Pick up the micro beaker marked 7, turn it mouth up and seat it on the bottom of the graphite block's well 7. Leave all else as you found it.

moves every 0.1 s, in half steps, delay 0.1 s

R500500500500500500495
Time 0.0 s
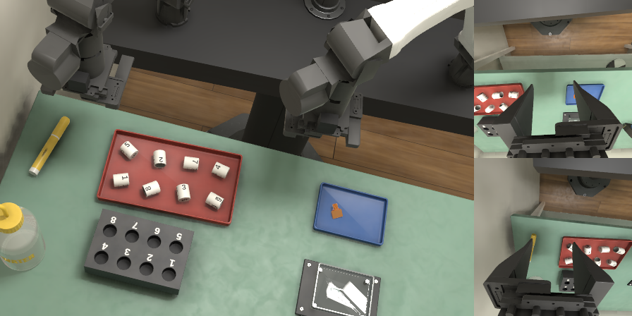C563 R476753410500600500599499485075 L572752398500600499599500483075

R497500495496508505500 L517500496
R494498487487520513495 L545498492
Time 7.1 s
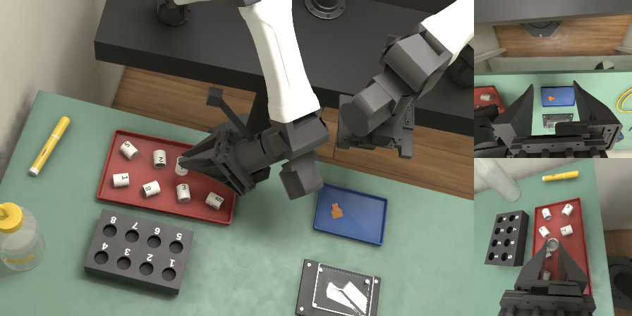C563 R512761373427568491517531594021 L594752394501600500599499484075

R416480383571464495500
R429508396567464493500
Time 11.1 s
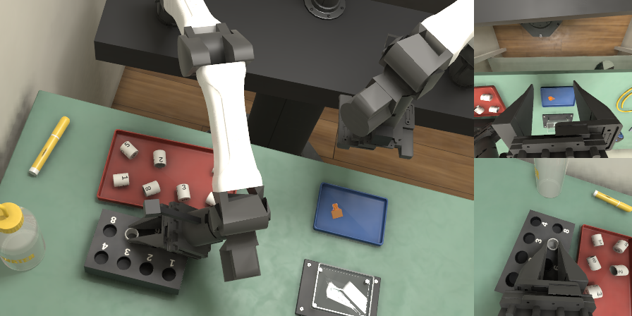C563 R494767343429571503496492600021 L594752394501600500599499484075

hold
R499502498
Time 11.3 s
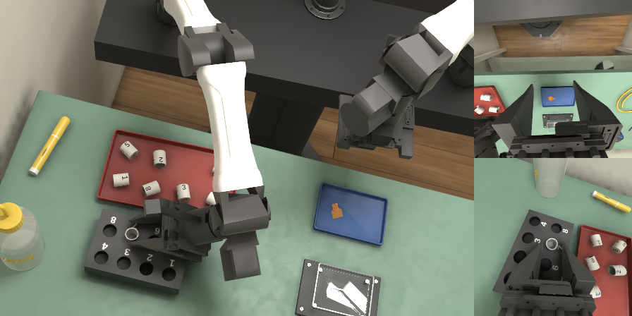C563 R494766344429571504496491600037 L594752394501600500599499484075

R501468494497496502500
R505430492495494503500
R502400496495490503500
R500378500495486503500
R499366498491486504500
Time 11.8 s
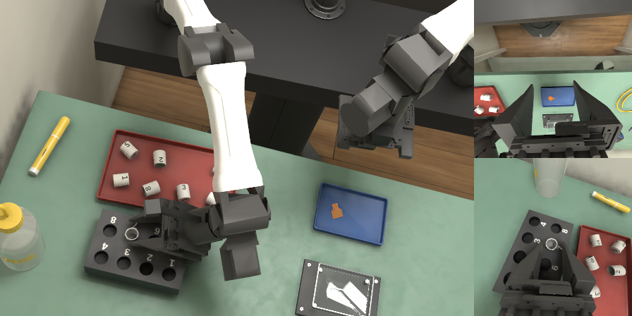C563 R494765344429570504495490599037 L594752394501600500599499484075

R502374499488488503500
R499406503
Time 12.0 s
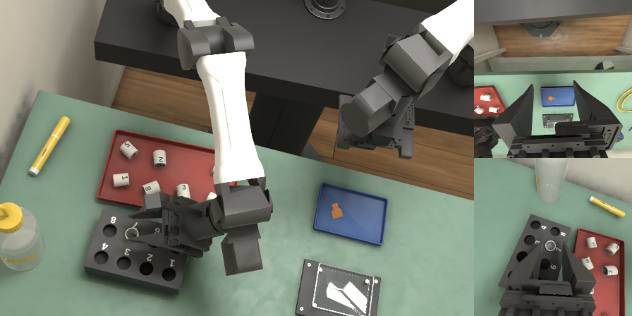C563 R494759344430571501493492599037 L594752394501600500599499484075

hold
R502474506503494505500
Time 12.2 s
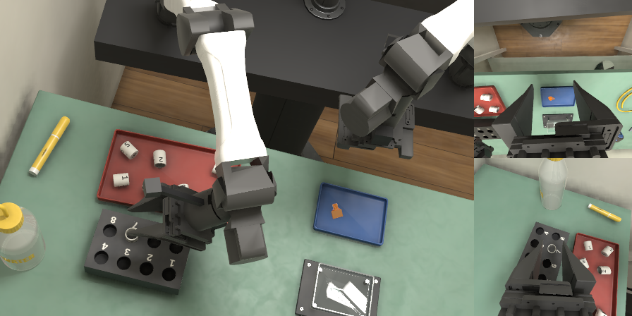C563 R494750343430571496492497600037 L594752394501600500599499484075

hold
hold
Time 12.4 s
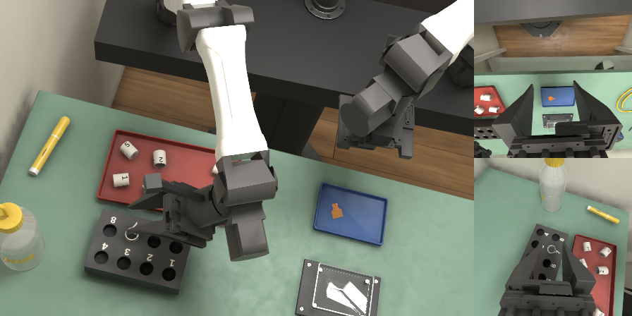C563 R494749343430571496491497600037 L594752394501600500599499484075

hold
hold
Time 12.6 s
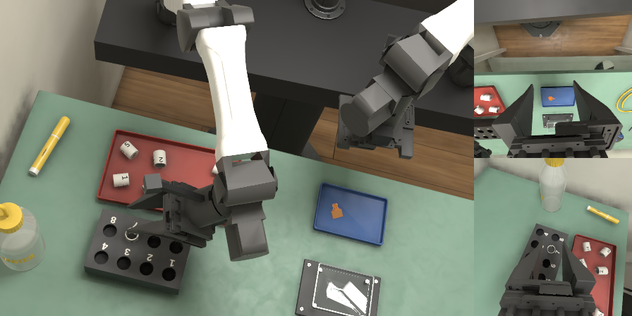C563 R494749344430571496491496600037 L594752394501600500599499484075

hold
hold
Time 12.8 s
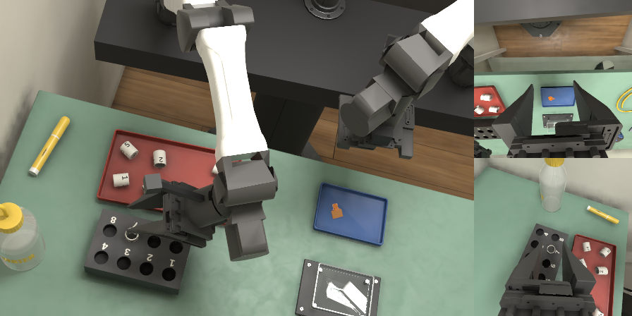C563 R494749344430571496491496600037 L594752394501600500599499484075

hold
hold
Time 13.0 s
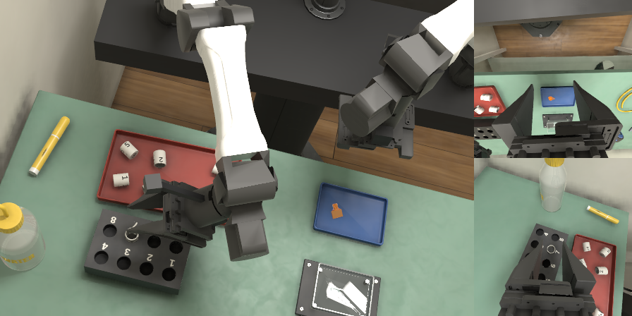C563 R494749344430571496491496600037 L594752394501600500599499484075

hold
hold
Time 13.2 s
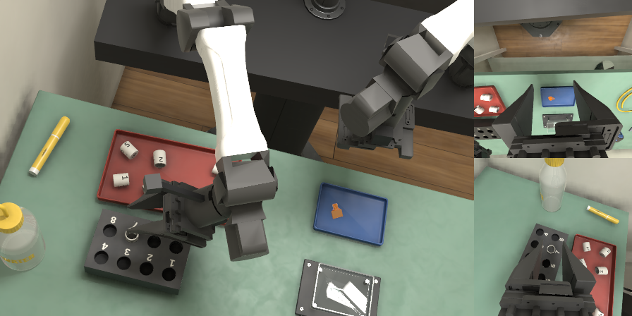C563 R494749344430571496491496600037 L594752394501600500599499484075

hold
hold
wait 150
done
